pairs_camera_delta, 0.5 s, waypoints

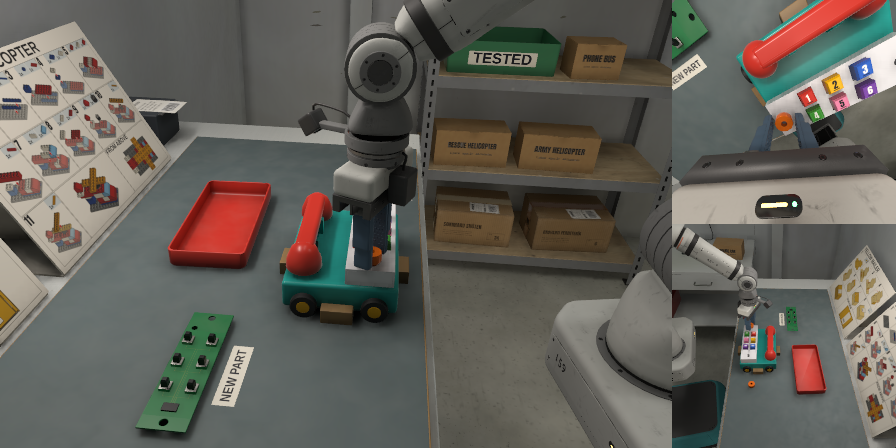R 42 32 683, -1 87 49, 49 -42 76, 31. Camera 464, 2 -87 -49

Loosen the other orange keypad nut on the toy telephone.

position x=+0 y=+0 z=+0 rotation rx=-0.7 ry=+53.7 rz=+30.2
